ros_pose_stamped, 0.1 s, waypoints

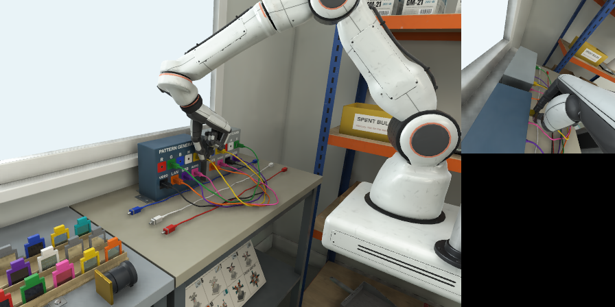R 631 74 119, 14 -4 -99, -26 -96 0, 0, tips 16 60 175, 23 79 179, 9 64 89, -15 61 80, -31 59 73. Base. Camera 6 783 427, 56 -77 -30, -79 -60 6
pose: {position: {x: 0.6312, y: 0.0740, z: 0.1195}, orientation: {x: 0.989, y: -0.132, z: 0.070, w: 0.011}}
gripper: {position: 0.0000}
thumb: {thumb_x: 0.0160, thumb_y: 0.0599, thumb_z: 0.1752}
index: {index_x: 0.0227, index_y: 0.0794, index_z: 0.1786}
middle: {middle_x: 0.0095, middle_y: 0.0640, middle_z: 0.0892}
ring: {ring_x: -0.0146, ring_y: 0.0610, ring_z: 0.0798}
little: {little_x: -0.0310, little_y: 0.0590, little_z: 0.0726}
base: {forward: 0.0000, left: 0.0000, turn_left: 0.000}

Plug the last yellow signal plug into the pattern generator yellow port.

pose: {position: {x: 0.6329, y: 0.0748, z: 0.1199}, orientation: {x: 0.989, y: -0.128, z: 0.074, w: 0.010}}
thumb: {thumb_x: 0.0225, thumb_y: 0.0729, thumb_z: 0.1702}
index: {index_x: 0.0257, index_y: 0.0619, index_z: 0.1716}
middle: {middle_x: 0.0095, middle_y: 0.0640, middle_z: 0.0912}
ring: {ring_x: -0.0146, ring_y: 0.0600, ring_z: 0.0828}
little: {little_x: -0.0306, little_y: 0.0589, little_z: 0.0747}
base: {forward: -0.0001, left: -0.0006, turn_left: 0.000}
